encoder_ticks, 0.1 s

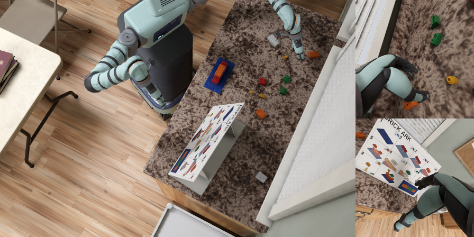R joints 108 90 -43 103 139 -126 85, 476 -314 292, 0 0 -100, 100 0 0, 81, tips 13 -10 103, 18 89 104, 3 90 105. L joints 90 82 -70 74 108 -65 12, 657 435 62, 6 20 -98, -95 30 0, 46, tips 13 -10 104, 18 -68 106, 3 -68 106. Torso joints 165. Base. Camera 1076 -580 1870, -28 17 -95, 62 78 -5
3272,3075,1561,3216,3624,611,3019,81,13,-10,103,18,89,104,3,90,105,3070,2979,1254,2894,3273,1311,2186,46,13,-10,104,18,-68,106,3,-68,106,165,0,0,2048

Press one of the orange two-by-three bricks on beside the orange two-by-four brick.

3272,3075,1561,3216,3624,611,3019,81,13,-10,103,18,89,104,3,90,105,3043,2919,1300,2704,3360,1301,1944,46,13,-10,104,17,-68,106,3,-68,106,165,0,0,2048
